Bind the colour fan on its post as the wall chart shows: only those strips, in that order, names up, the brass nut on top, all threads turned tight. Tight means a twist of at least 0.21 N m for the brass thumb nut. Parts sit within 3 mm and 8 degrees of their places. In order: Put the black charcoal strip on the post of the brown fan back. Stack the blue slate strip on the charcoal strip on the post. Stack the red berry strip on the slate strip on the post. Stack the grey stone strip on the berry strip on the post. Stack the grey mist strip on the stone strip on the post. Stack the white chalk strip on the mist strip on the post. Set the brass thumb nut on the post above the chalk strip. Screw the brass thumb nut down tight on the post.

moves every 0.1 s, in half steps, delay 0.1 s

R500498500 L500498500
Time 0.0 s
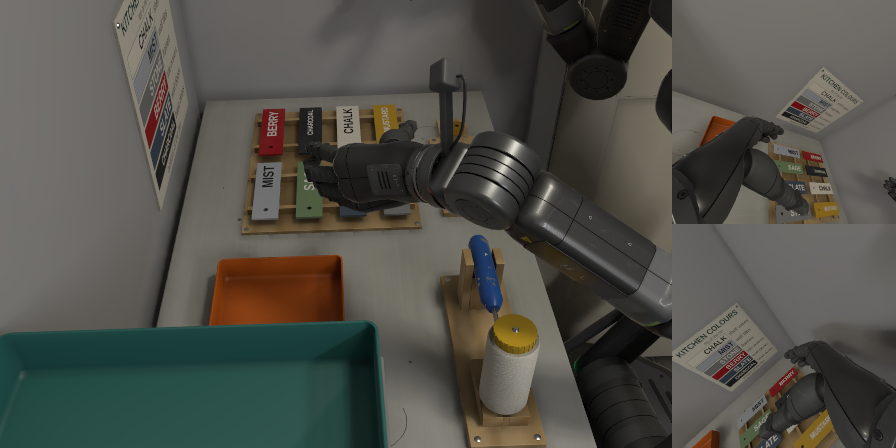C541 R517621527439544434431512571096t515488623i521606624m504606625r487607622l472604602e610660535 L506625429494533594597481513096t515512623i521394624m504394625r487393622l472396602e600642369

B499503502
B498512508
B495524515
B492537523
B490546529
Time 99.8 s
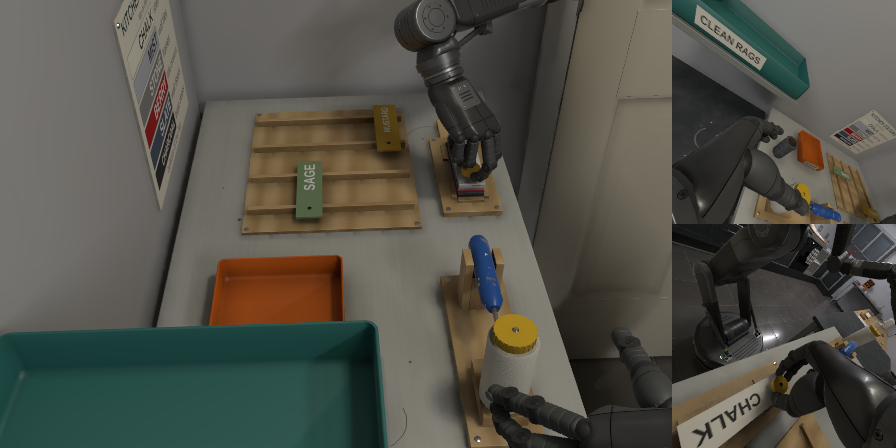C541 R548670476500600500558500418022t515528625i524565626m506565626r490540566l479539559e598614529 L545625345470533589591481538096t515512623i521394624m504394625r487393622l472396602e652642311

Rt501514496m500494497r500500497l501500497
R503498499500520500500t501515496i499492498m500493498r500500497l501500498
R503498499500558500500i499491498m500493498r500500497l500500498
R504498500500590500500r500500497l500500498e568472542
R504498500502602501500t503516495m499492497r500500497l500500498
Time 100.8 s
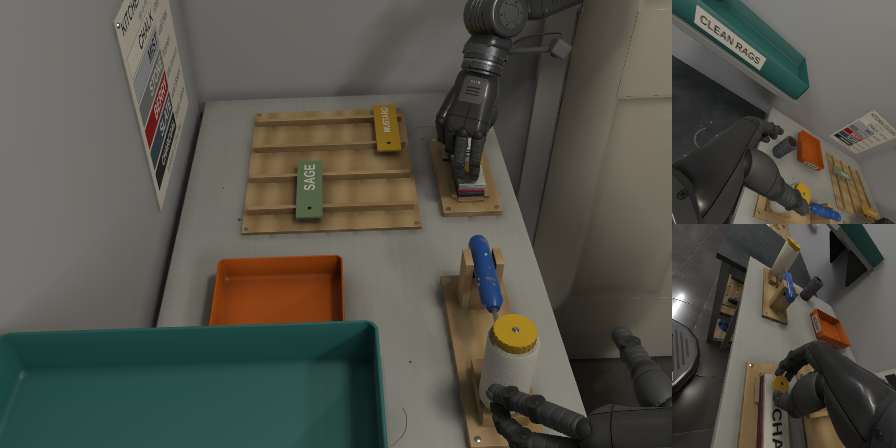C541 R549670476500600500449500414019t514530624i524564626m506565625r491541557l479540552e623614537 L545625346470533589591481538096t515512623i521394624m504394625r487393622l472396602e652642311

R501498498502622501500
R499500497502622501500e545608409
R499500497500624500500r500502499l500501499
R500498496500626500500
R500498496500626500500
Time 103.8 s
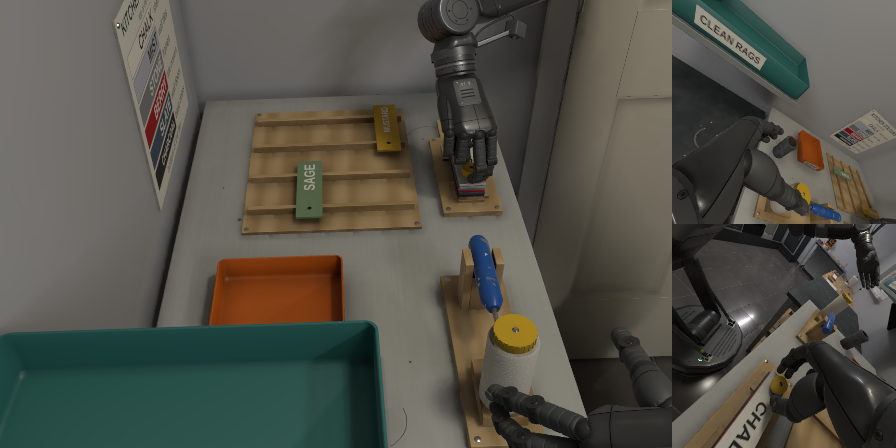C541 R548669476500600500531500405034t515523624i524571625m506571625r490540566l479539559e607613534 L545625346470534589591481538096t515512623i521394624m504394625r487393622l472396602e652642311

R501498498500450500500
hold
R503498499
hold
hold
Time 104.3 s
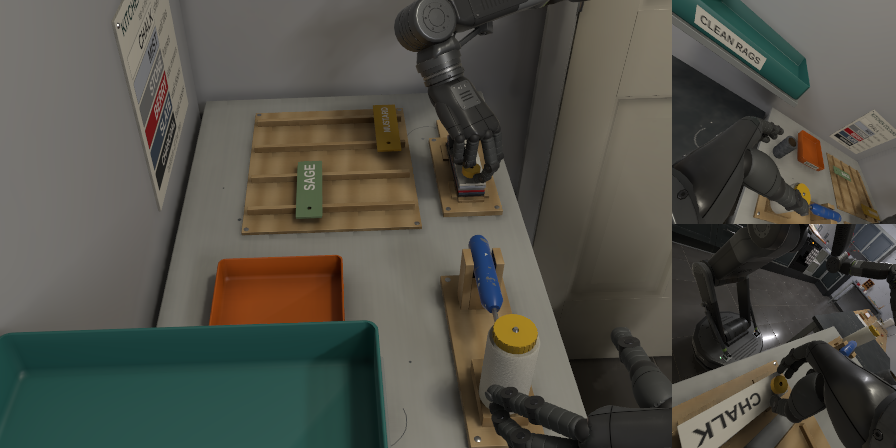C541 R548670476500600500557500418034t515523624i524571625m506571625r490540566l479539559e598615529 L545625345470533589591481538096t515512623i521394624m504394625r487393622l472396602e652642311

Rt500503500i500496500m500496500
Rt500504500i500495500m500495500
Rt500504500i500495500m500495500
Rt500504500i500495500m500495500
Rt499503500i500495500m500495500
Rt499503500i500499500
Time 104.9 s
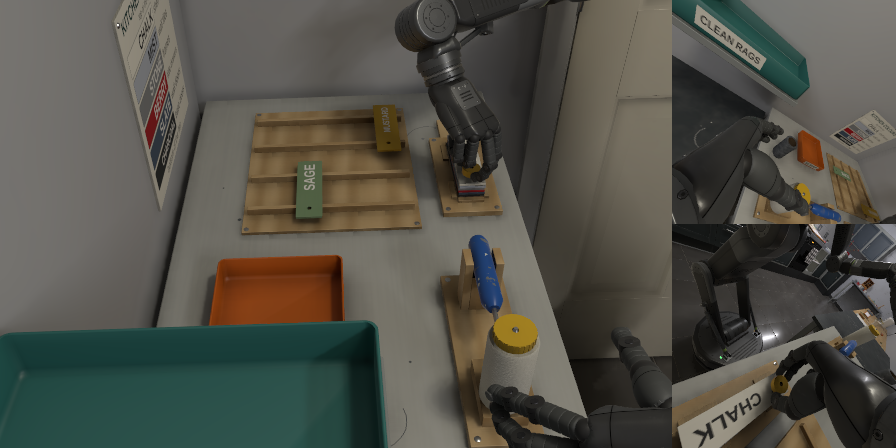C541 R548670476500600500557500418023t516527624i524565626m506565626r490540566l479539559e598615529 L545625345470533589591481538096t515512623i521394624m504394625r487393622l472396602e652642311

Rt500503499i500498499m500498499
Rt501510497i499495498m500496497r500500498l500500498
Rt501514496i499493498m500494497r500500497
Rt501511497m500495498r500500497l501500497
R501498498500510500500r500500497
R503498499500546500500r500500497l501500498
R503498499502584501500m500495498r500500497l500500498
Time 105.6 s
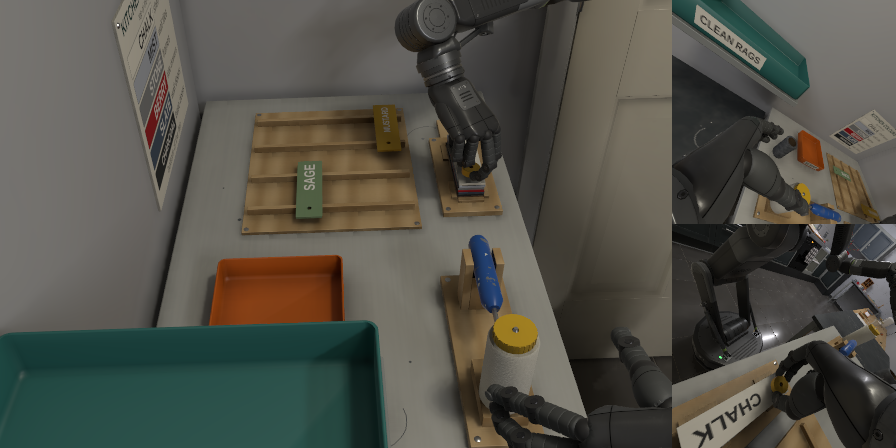C541 R548670476500600500556500417020t515529624i524564625m506564625r490540563l479539556e598615529 L545625346470533589591481538096t515512623i521394624m504394625r487393622l472396602e652642311

R504498500502606501500t502512497m500494498r500500497l500500498e587482541
R503498499500612500500t503514496i499492498m499493497r500500497l500500498
R503498499499614502500t503516496m499492498l500501498
R504498497499616502500r500501498l500501498e606546496
R504498497500618500500e605572476
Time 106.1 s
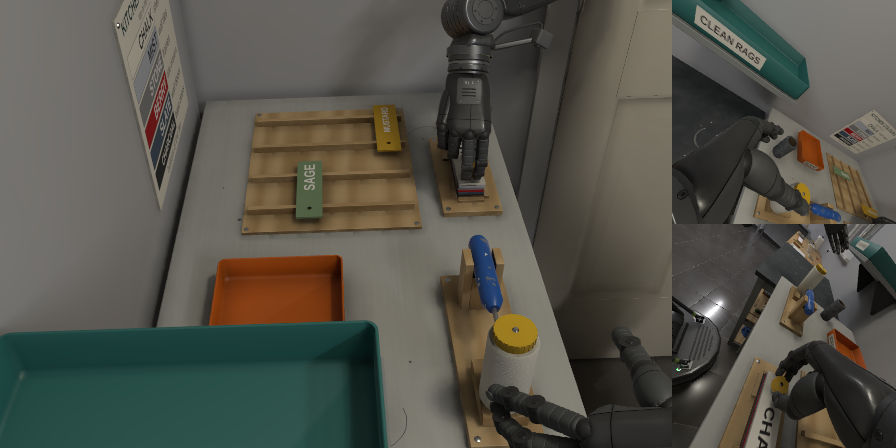C541 R548670476501600500478500402020t514529624i524564625m506563625r491540559l479540553e617613536 L545625346470533589591481538096t515512623i521394624m504394625r487393622l472396602e652642311

R504500497500620500500t504515496m500492497l500501499e591588455
R502500496502622501500i498491497r499501499l500501499
R502500496502622501500e550608416
R502500496500624500500
R502500496500626500500r500502499
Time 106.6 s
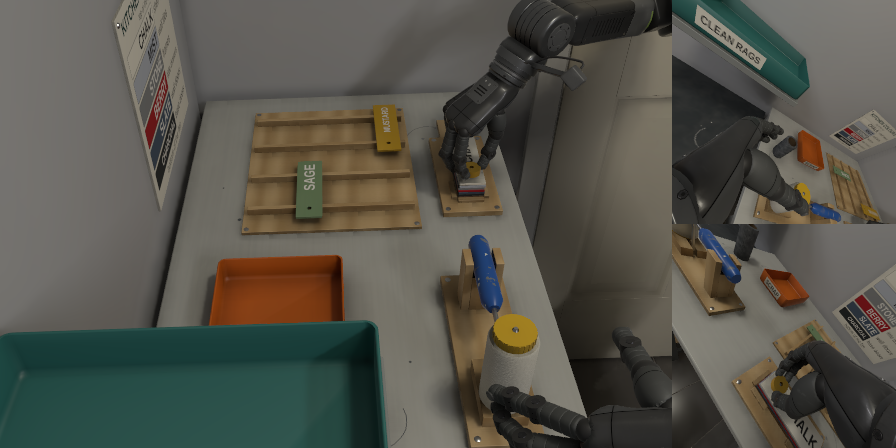C541 R549670476500600500406500465019t515529624i524564625m506563625r490541557l478541551e637633525 L545625346470533589591481538096t515512623i521394624m504394625r487393622l472396602e652642311

R500500496500626500500
R500500496502626501500
R501498494501600498500
R501498494501556498500
R502498496501520498500
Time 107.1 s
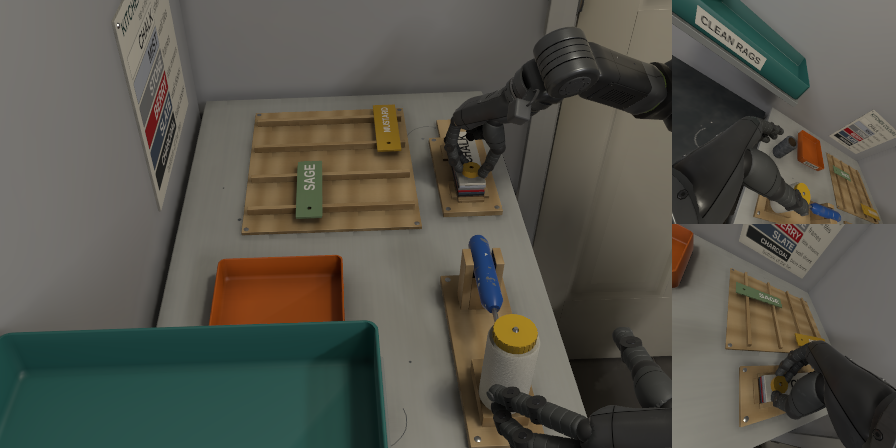C541 R549670476499600499420500560019t516529624i524564625m506563625r490543556l478542551e631655496 L545625345470533589591481538096t515512623i521394624m504394625r487393622l472396602e652642311

hold
hold
R501500498500496500500t501512497i499493498m500495498
R501500498500490500500t500504499i500498499m500498499
R501498498500474500500t500499500i500501500m500501500
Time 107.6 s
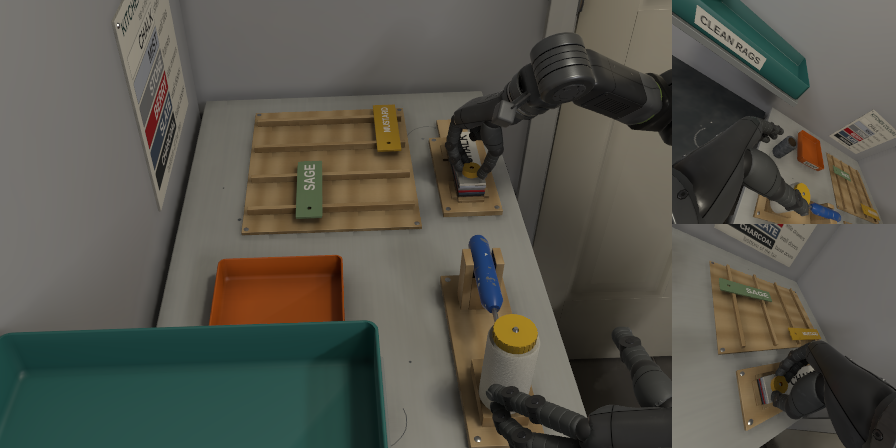C541 R549670476500600500425500566019t516529624i524564625m506563625r490543556l478542551e630656493 L545625345470533589591481538096t515512623i521394624m504394625r487393622l472396602e652642311

R501496498500454500500t500498500i500501500m500501500
R500496500500424500500t500498500i500501500m500502500e534454587
R500494500500396500500t500497500i500502500m500502500
R502494501500380500500t500495500i500505500m500507500r500499501l500499501
R502496501500376500500t499496500m500507499r500497503l501498503
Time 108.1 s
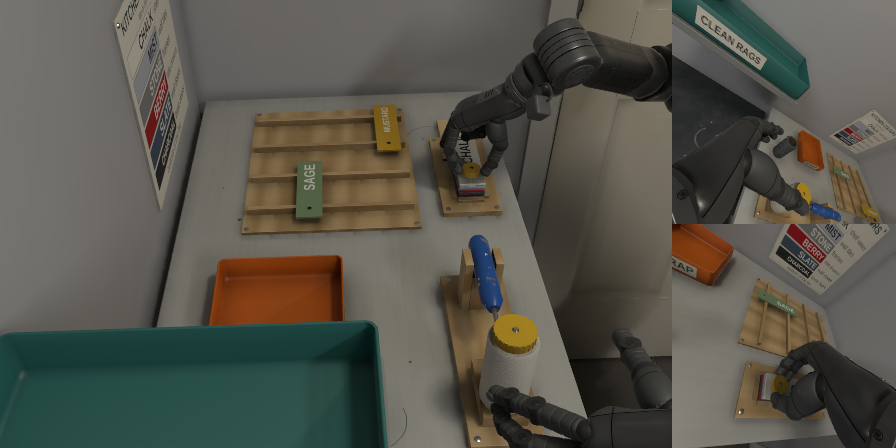C541 R549670476500600500403500524025t516527624i524567625m506566626r490543556l478542551e636648509 L545625345470533589591481538096t515512623i521394624m504394625r487393622l472396602e652642311

R500498500497378501500t499497500i500503500m500504500r500498506l501498505
R498498499497378501500r500500505l500500504e459382592
R497496501497382501500r500500503l500500503
R496496500499386502500r500500502e422422541
R496498500499384502500r500500502l500500502
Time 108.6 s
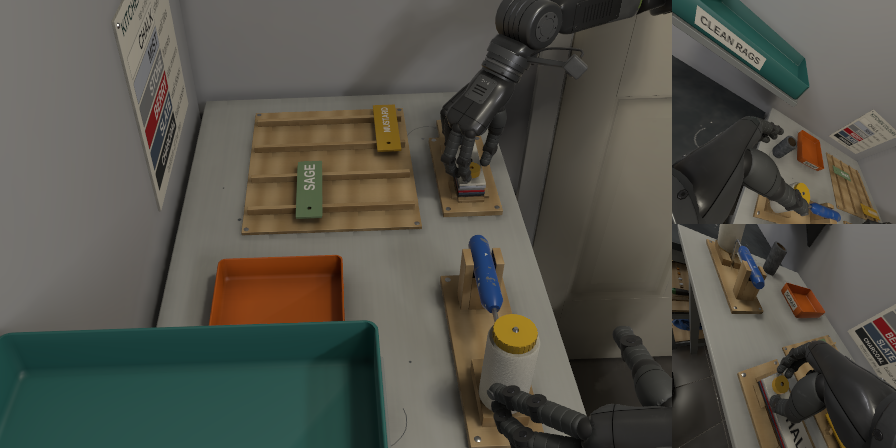C541 R549669476501600500430501429034t515522624i524571625m506572626r490541562l478540556e631621534 L545625346470533589591481538096t515512623i521394624m504394625r487393622l472396602e652642311

R496498498500380500500r500500502l500500502e397460503
R498496499498384499500r500500502
R498496499498392499500r500500502
R500498500500406500500l501500501
R500500500500418500500
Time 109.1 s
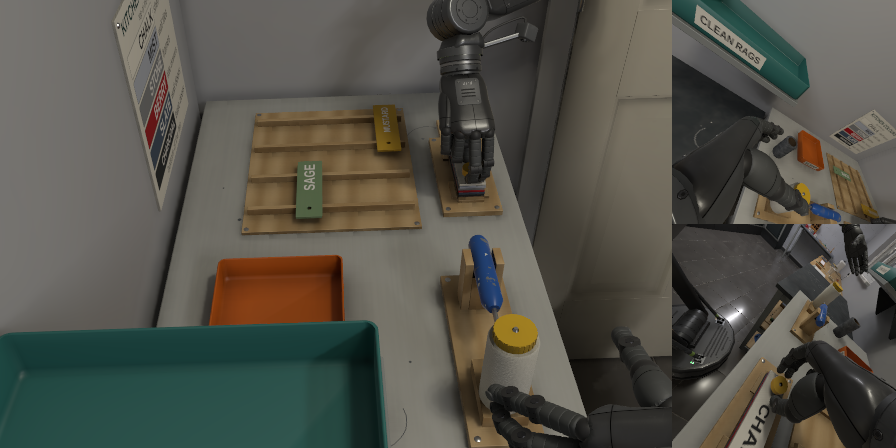C541 R548670476500600500517500402034t515522624i524571625m506572626r490541565l478540559e607610535 L545625346470534589591481538096t515512623i521394624m504394625r487393622l472396602e652642311

R501500498500440500500
R502500496500468500500
R501498498500488500500
hold
hold
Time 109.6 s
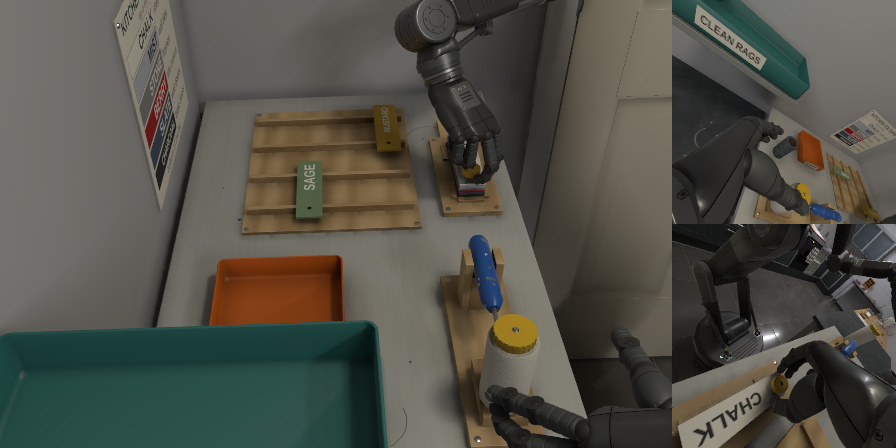C541 R548670476500600500558500418034t515522624i524571625m506572626r490541566l479540559e597613529 L545625345470533589591481538096t515512623i521394624m504394625r487393622l472396602e652642311

Rt500501500i500498500m500498500
Rt500506500i500495500m500495500
Rt500504500i500495500m500495500
Rt500504500i500495500m500494500
Rt500503500i500495500m500494500
Rm500499500
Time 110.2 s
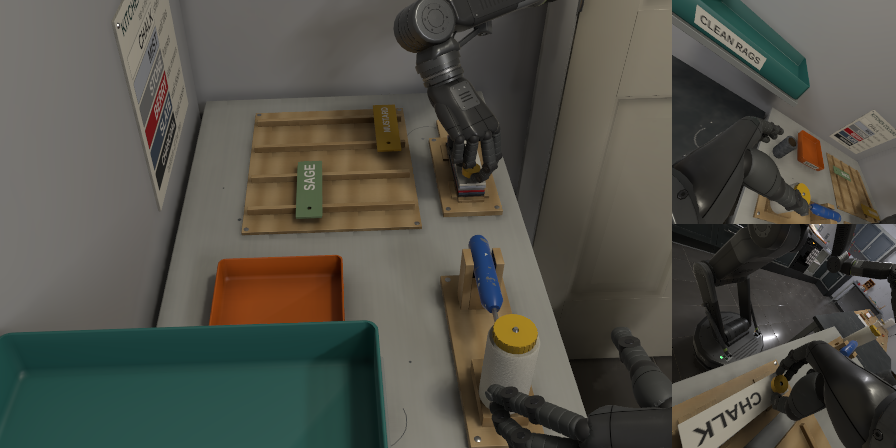C541 R548670476500600500558500418025t515527624i524567626m506567626r490541566l479540559e597614529 L545625345470533589591481538096t515512623i521394624m504394625r487393622l472396602e652642311

Rt500499500i500499500m500499499
Rt500505499i499497499m500496498
Rt501512497i499494498m500493497r500500497l500500497
hold
R503498499500502500500i499494498m500494498r500500497
R503498499500530500500r500500497l501500498
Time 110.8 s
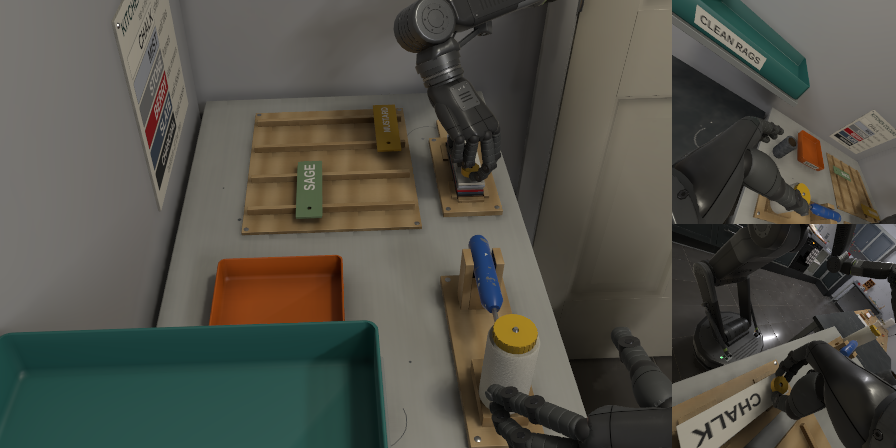C541 R548670476500600500558500418020t516528624i524563625m506564625r490541563l479540557e597614529 L545625346470533589591481538096t515512623i521394624m504394625r487393622l472396602e652642311

R503498499500566500500t500511497l501501498
R504498497502594501500m500494498r500500497l501501498e578492536
R504498497502604501500t501513497m500493498r500500497l500500498e597518526
R504498500499610502500t502515496i499494498m500492497l500500498
R504498500499614502500t503517495i499493498m499491497r500501497l500500498
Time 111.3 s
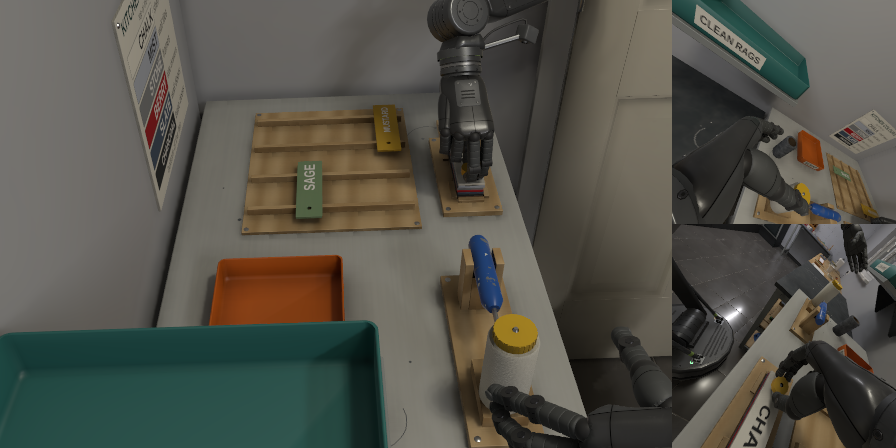C541 R548670476500600500498500400020t514528624i524563625m506564625r490541559l479540554e610612535 L545625346470533589591481538096t515512623i521394624m504394625r487393622l472396602e652642311

R503498499500616500500l500501498e605554489
R504498497500618500500e597580465
R502500496500620500500r499501499e583594444
R502500496500622500500
R502500496500622500500e538608405
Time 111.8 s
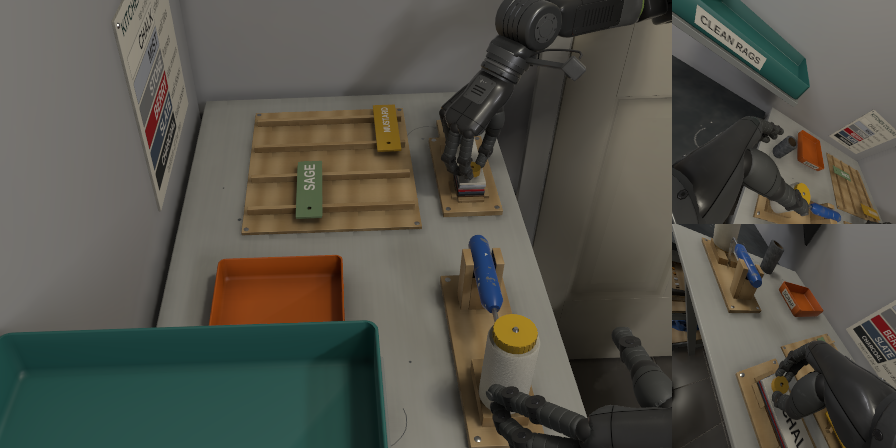C541 R549670476500600500416500446019t514529624i524563625m506564625r490542557l479541551e634626531 L545625346470533589591481538096t515512623i521394624m504394625r487393622l472396602e652642311

R500500496502624501500
R500500496503626499500
R500498496501626498500
R501498494501618498500
R501498494501582498500
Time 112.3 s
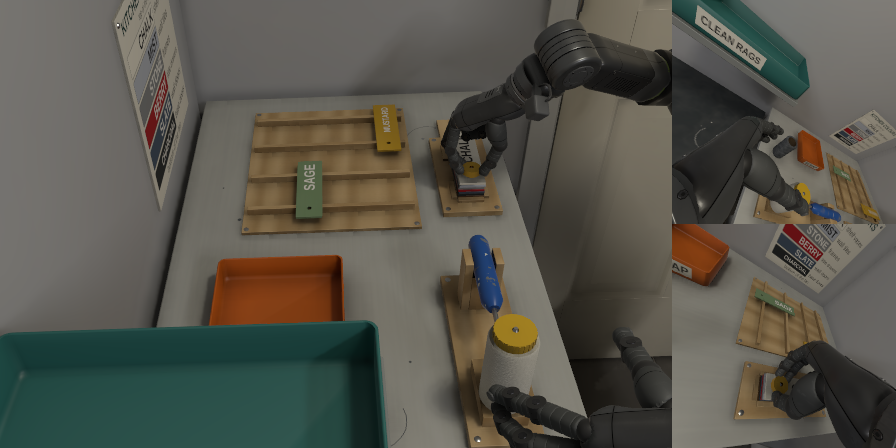C541 R549670476499600499411500545019t515529624i524563625m506564625r490542556l479541551e636651504 L545625345470533589591481538096t515512623i521394624m504394625r487393622l472396602e652642311

R501498494501538498500
hold
hold
R501498498500496500500t501509498i499495499m500495498
R501498498500490500500t500501500i500499500m500499500
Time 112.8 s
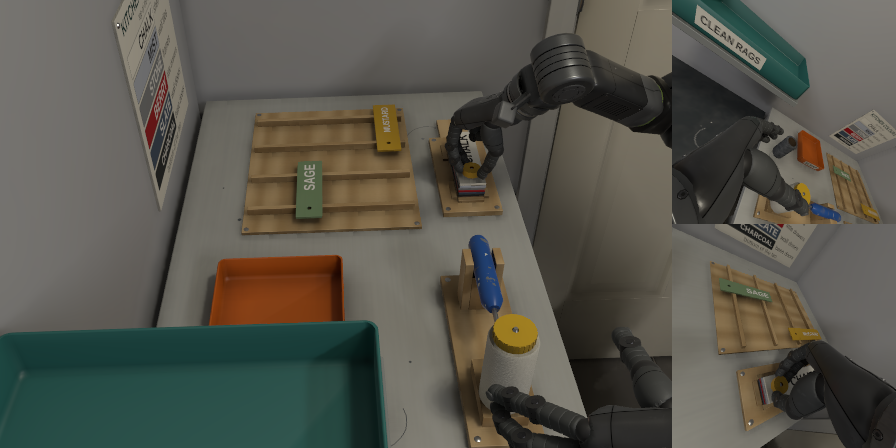C541 R549670476500600500425500567019t515529624i524563625m506564625r490542556l479541551e630657492 L545625345470533589591481538096t515512623i521394624m504394625r487393622l472396602e652642311

R501496498500474500500t500499500i500501500m500501500
R503496499500456500500t500499500i500502500m500502500
R502496501500424500500t500498500i500502500m500502500
R502496501500396500500t500497500i500502500m500502500e538428619
R502494501500380500500t500495500i500505500m500505500r500499502l500499502
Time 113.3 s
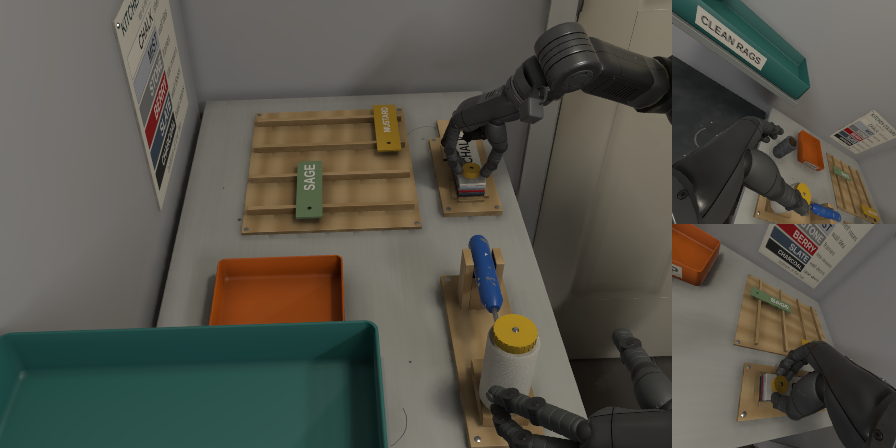C541 R549670476500600500406500533025t515527624i524567626m505567626r490542556l479541551e635653501 L545625345470533589591481538096t515512623i521394624m504394625r487393622l472396602e652642311

R502496501500378500500i500505499r500499504l500499503
R499496502498378499500m501503499e485384612
R497498501498376499500i500501500r500499506l501499505
R496496500497378501500e437398569
R496498500497380501500r500500504l501499504
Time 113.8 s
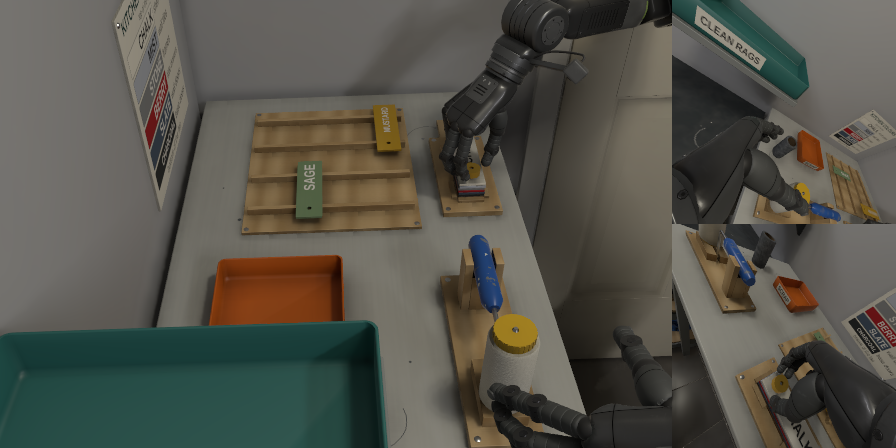C541 R549670476501600501423501436034t515522624i524572625m506571625r490540562l479540556e634627530 L545625346470533589591481538096t515512623i521394624m504394625r487393622l472396602e652642311

R496496500497380501500r500500502l500500502e408444522
R496496498497380501500r500500502
R498496499497384501500l500500501
R498498499500392500500
R500500500500402500500
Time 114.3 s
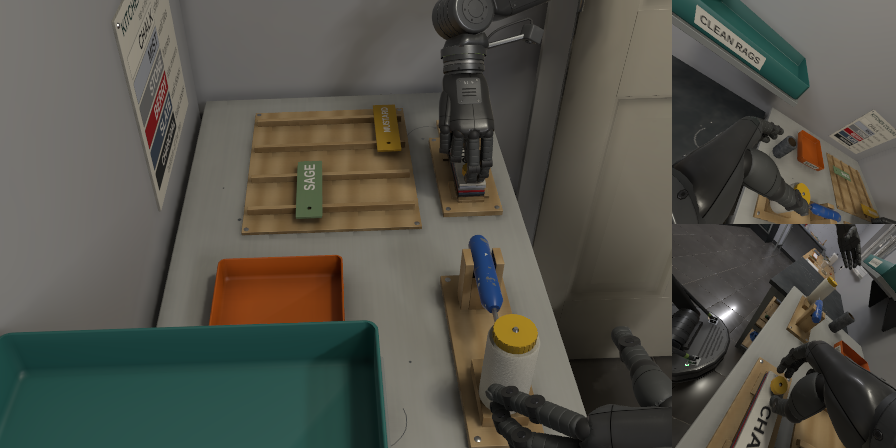C541 R548669476500600500511500401034t515522624i524571625m506571625r490540566l479539559e612613535 L545625346470534589591481538096t515512623i521394624m504394625r487393622l472396602e652643311

R500500500500420500500
R501500498500446500500
R501498498500472500500
hold
hold
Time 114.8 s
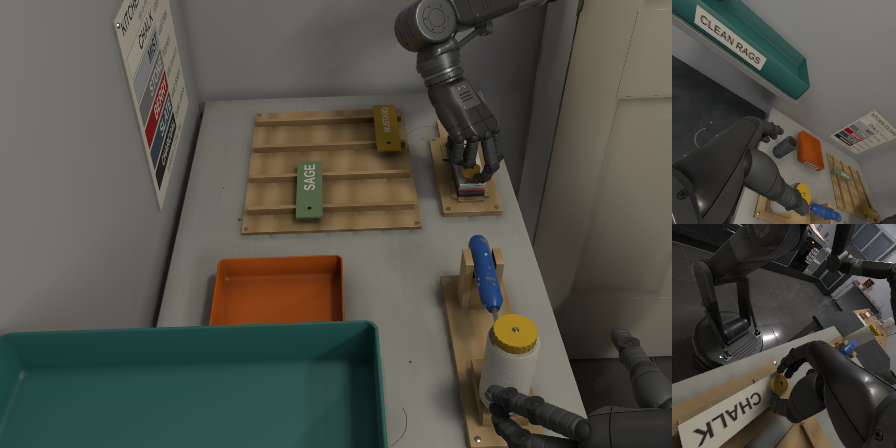C541 R548670476500600500558500418034t515522624i524571625m506571625r490540566l479539560e598614529 L545625345470533589591481538096t515512623i521394624m504394625r487393622l472396602e652642311

hold
Rt500502500i500497500m500498500
Rt500504500i500495500m500496500
Rt500504500i500495500m500496500
Rt500504500i500495500m500496500
Rt500503500i499500500m500496500
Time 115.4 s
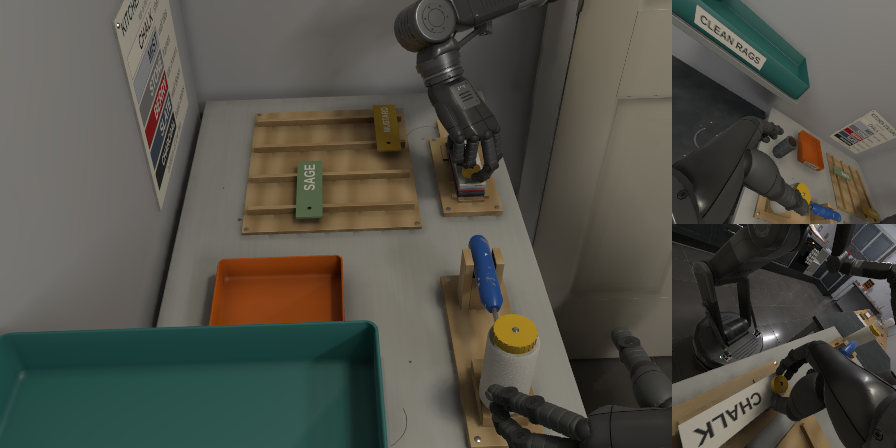C541 R548670476500600500558500418026t515526624i524567626m506568625r490540566l479539560e598614529 L545625345470533589591481538096t515512623i521394624m504394625r487393622l472396602e652642311

Rt500503500m500496500
Rt500504500i500501500m500499500
Rt500502499i500497499
Rt500506499i500494499m500497499r500500498l500500498
Rt500506498r500500497l501500497
R501498498500506500500t500507498m500496498
R503500499502538501500t501508498m500495498r500500497l501501497
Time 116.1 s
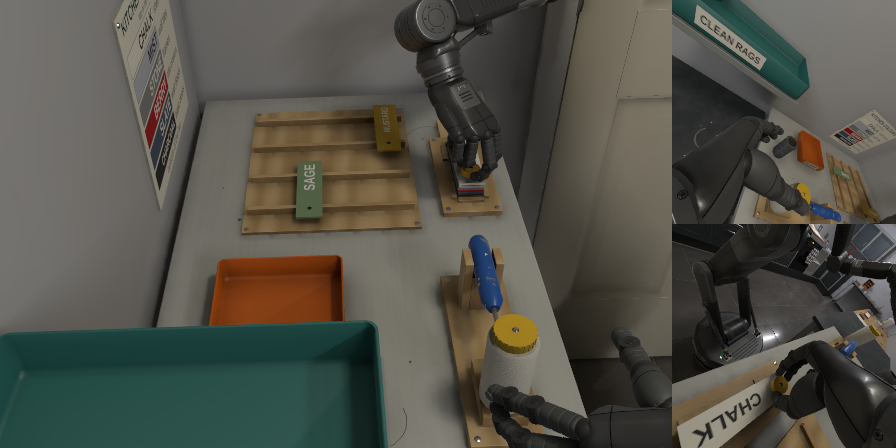C541 R548670476500600500557500418021t515529624i524565625m506565625r490540564l479539558e598614529 L545625345470533589591481538096t515512623i521394624m504394625r487393622l472396602e652642311

R503500499502574501500t501510497i499495498r500500497e558474537
R504498500500598500500l501500498
R504498500500606500500t502512497i499494498m499495498r500500497l500500498e592496532
R504498497500608500500t503514496i499493498m499494498l500500498
R504498497500614500500t503515496m499493498r500501497l500500498
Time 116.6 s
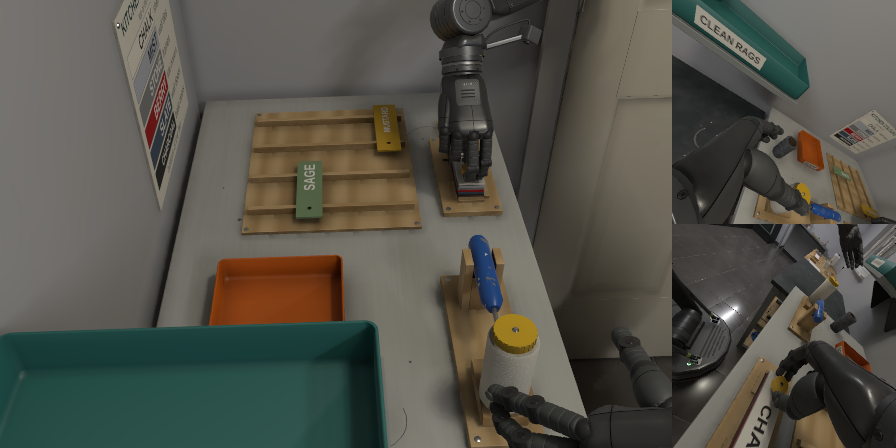C541 R548670476501600500494500400020t514529624i524565625m506564624r490540560l479540554e611610536 L545625346470533589591481538096t515512623i521394624m504394625r487393622l472396602e652642311

R504498497499616502500i499492498m500493498l500501498e609574480
R504498497499618502500r500501498e608612448
R502500496502620501500e588622426
R502500496502622501500
R500500496502624501500t504514496r500501499l500501499
